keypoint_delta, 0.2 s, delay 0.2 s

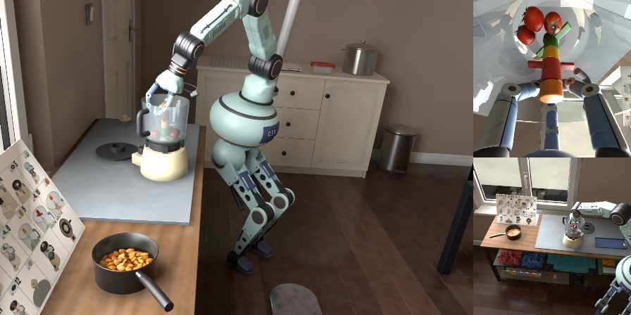R -240 451 1415, -41 91 -7, -33 -22 -92, 14, tips 0 -16 145, 12 7 144, -13 7 145. Base. Camera 694, 3 39 92, 100 -9 0

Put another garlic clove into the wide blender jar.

R499500501501499500501499500t500499501i501501500m499501500 B500500500
